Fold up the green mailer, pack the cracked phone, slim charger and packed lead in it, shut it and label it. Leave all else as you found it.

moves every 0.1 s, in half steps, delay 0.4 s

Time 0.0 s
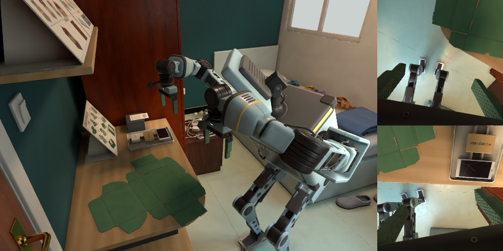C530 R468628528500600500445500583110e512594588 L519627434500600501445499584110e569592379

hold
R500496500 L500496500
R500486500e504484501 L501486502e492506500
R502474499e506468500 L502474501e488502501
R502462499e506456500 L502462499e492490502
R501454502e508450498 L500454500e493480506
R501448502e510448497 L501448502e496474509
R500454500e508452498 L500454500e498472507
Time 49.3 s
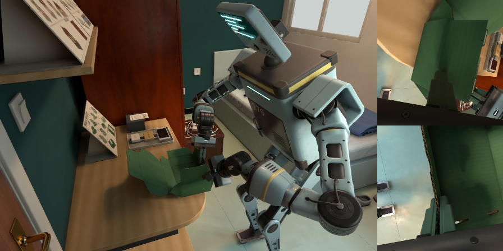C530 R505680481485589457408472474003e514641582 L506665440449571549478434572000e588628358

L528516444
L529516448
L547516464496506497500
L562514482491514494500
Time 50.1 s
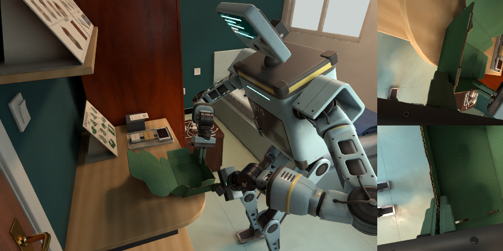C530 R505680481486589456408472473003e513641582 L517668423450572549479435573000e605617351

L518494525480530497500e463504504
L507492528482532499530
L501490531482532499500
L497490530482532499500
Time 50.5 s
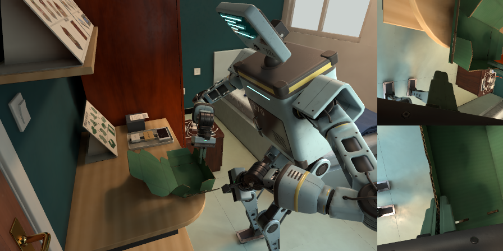C530 R505680481486589456408472473003e513641582 L527670423462579548492445583000e607614350

L495488530482532501500
L493490529484530501500
L491492531484530501500
L489492529481532503500
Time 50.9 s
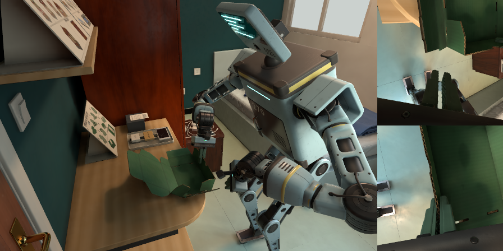C530 R505680481486589456408472472003e514641582 L529668429475586544511457590015e598616351

L489494529481532505500
L491496531483532507500
L489498530483532507500
L487498528481530507500
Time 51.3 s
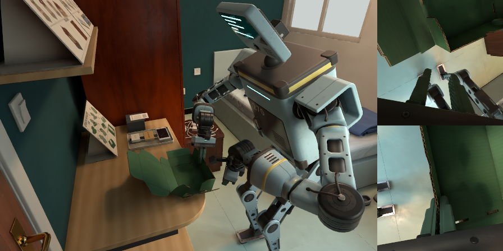C530 R505680481486589457408472472003e513641582 L527666437485592536536471589030e581619357

L485500528480530509500
L487502528480530509500e443492535
L490502523483526507500
L491502517487518506500
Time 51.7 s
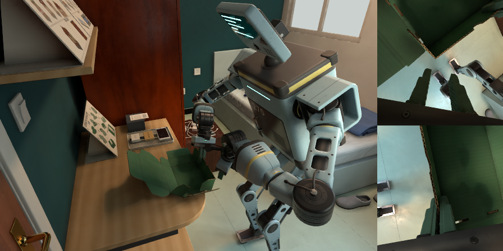C530 R505680481486589457408472472003e513641582 L525665442488595528555483582030e571620361

L491502515489516506500
L491502515491516507500
L492502513491514507500
L492504513489514506500
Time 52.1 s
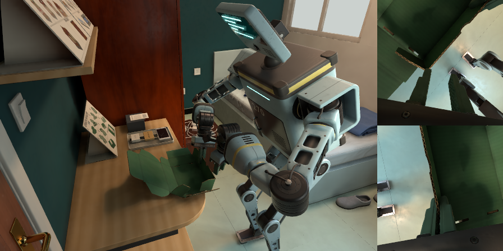C530 R505680481486589457408472472003e513642581 L523665448487598516572498569030e559619369

L493504515489516506500
L491502515489516506500
L492502513489514506500
L492502513489514506500
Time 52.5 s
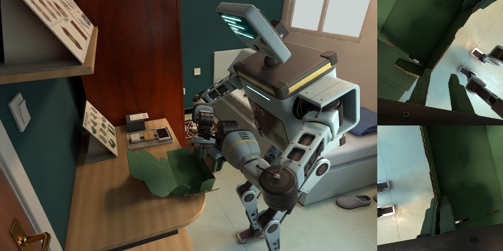C530 R505680481486589457408472472003e513641581 L521666451484598510580507560030e554618373

L491502515489514506500
L491504515487516506500
L492502513487516506500
L492502513489514506500
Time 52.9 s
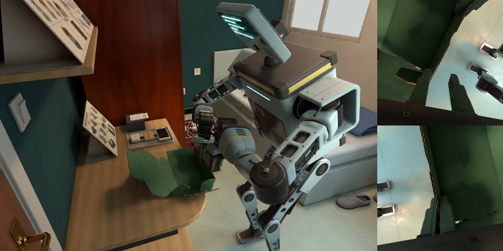C530 R505680481486589457408472472003e513641581 L519666454480598503585515550030e549617378

L491502515489514506500
L492508513489514506500
L487528506493508505500
L484550499
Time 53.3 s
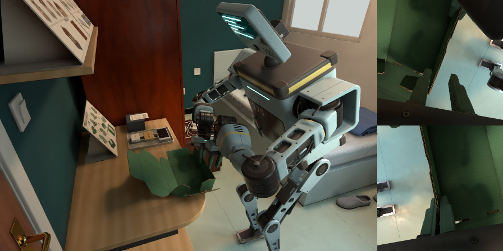C530 R505680481486589457408472472003e513641581 L517667457476597497590523537030e544616384

L483560495
L483556495e508518501
L489534496
L498512500
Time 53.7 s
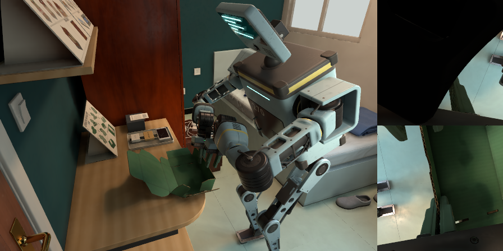C530 R505680481486589457408472472003e513641581 L515670459472596492592530527030e541616388

hold
L500500500500500500470
hold
hold
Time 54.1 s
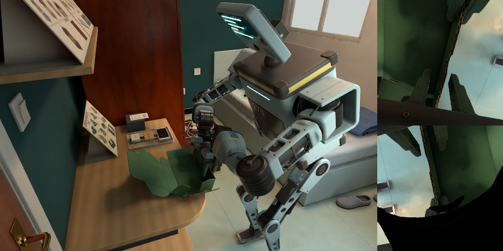C530 R505680481486589457408472472003e513641582 L511681459472596492592530527030e543620389

hold
hold
hold
hold
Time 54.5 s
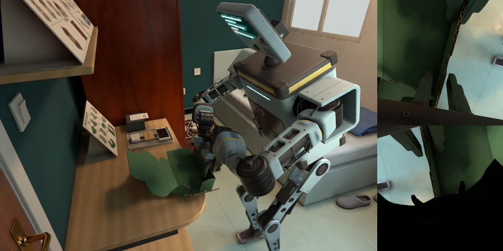C530 R505680481486589457408472472003e513641582 L512681459472596492592530527016e543620389

hold
R500502500500500500527
hold
hold
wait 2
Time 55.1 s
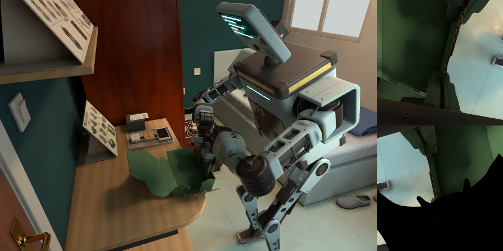C530 R505680481486589457408472473003e513641582 L512681459472596492592529528003e543620389

hold
R504488501
R510470502
R512448510
R514432523
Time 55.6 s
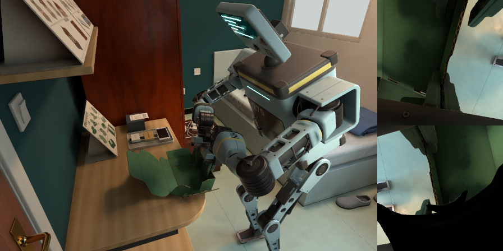C530 R505681481486589457408472473030e514641582 L511681459472596492591530527003e543620389

R501442527499506496470
R482468523496518487500
R468490519493528481500
R464496518493532481500
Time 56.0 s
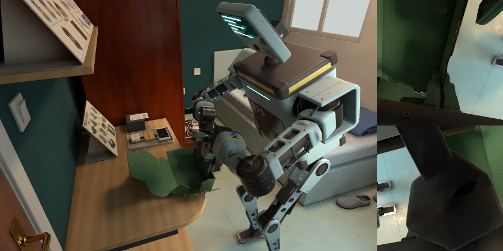C530 R507672483485589456408471473030e512640582 L511681458472596492591530527003e543620389

R462496518493532483500
R462496518491530482500
R464498518491530482500
R464498518493530483500
